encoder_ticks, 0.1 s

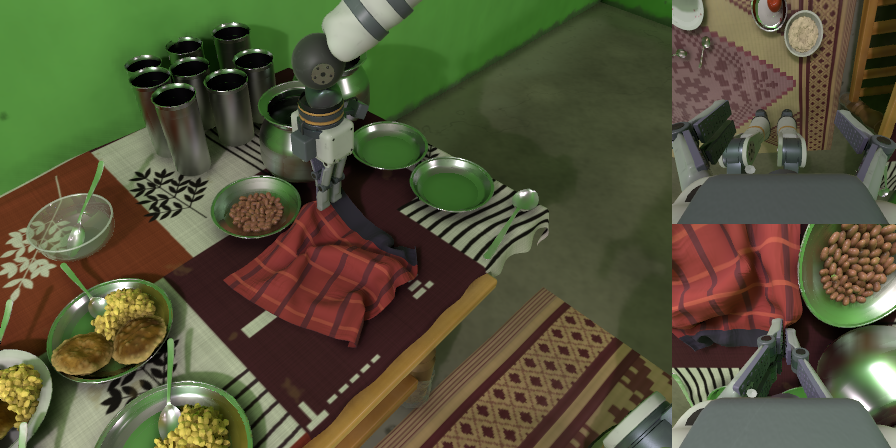R joints 115 99 57 79 -78 -49 -33, 216 -626 59, -1 0 -100, 12 -99 0, 2. L joints 126 -3 66 99 88 66 -79, 337 -65 130, 0 0 -100, 0 -100 0, 120. Torso joints 249. Camera 553 -131 612, -40 -56 -72, -80 60 -2
3352,3177,2697,2942,1164,1488,1677,2,3484,2018,2800,3173,3052,2798,1155,120,249

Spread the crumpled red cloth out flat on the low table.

3350,3179,2699,2946,1156,1491,1681,0,3484,2018,2800,3172,3052,2799,1154,120,249
